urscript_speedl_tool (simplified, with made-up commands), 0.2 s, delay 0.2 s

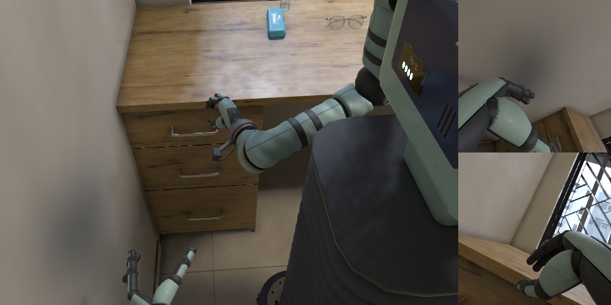R -56 618 689, -54 62 57, -4 -70 72, 24, tips 13 21 105, 18 58 105, 3 57 105. L -112 521 263, 11 -2 99, 94 -33 -11, 81, tips 13 10 103, 18 -89 104, 3 -89 105. Camera 802, -1 74 67, 100 2 0

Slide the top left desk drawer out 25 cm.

right: speedl(in_tool([-0.014, -0.026, 0.021, 0.00, 0.00, 0.00]), a=5)
right: rq_move(180)
right: set_thumb([0.000, 0.000, 0.000])
right: set_index([0.000, 0.000, 0.000])
right: set_middle([0.000, 0.000, 0.000])
left: speedl(in_tool([-0.035, -0.011, 0.004, 0.00, 0.00, 0.00]), a=5)
left: rq_move(0)
left: set_thumb([0.000, 0.000, 0.000])
left: set_index([0.000, 0.000, 0.000])
left: set_middle([0.000, 0.000, 0.000])
